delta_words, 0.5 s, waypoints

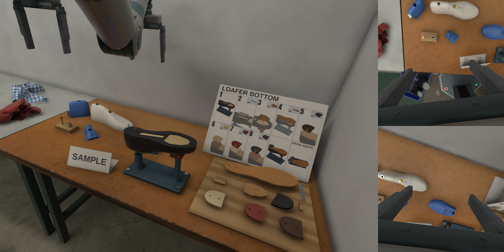R -164 183 909, 5 99 8, 98 -4 -21, 128. L -477 145 750, 0 100 0, 99 0 -16, 128. Base. Camera 521, 4 48 88, 100 -9 0

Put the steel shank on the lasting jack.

R right 57 up 15 away 8 tipaway 6 cw 3 tipright 5 L right 0 B500500500
